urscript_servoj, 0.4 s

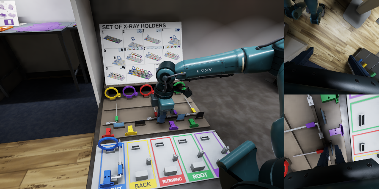R joints 111 62 -124 112 -87 72 157, 414 -303 44, 0 0 -100, -94 35 0, 20. L joints 24 113 -3 125 120 -96 31, 284 379 242, 0 0 -100, 0 100 0, 110. Torso joints 275. Base. Head -29 37. Camera 105 -42 462, 70 -39 -60, -48 -87 0
servoj([1.9397, 1.0906, -2.1662, 1.9597, -1.5151, 1.2609, 2.7367]) # right
rq_move(209) # right
servoj([0.4251, 1.9666, -0.0597, 2.1762, 2.0911, -1.6676, 0.5357]) # left
rq_move(0) # left
set_torso([0.275])
set_base([0.000, 0.000, 0.0000])
set_head([-0.5060, 0.6467])

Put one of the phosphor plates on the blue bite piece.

servoj([1.9369, 1.0903, -2.1667, 1.9585, -1.5175, 1.2576, 2.7364]) # right
rq_move(255) # right
set_head([-0.5036, 0.6467])
